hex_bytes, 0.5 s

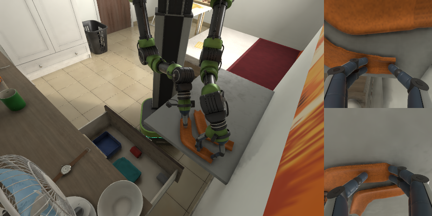R 159 618 499, 21 98 -1, 7 -1 100, 46, tips 0 -32 146, 12 30 145, -12 31 146. L 236 617 332, -13 98 -16, 77 0 -64, 45, tips 0 31 146, 12 -31 146, -12 -31 147. Base. Camera 1487, 5 73 68, 100 -7 0

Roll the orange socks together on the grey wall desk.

8077C17EA800800800BB68008718008007F57F88007908017FC7C3800800800800C838007767F48008597F38008877F4800800800
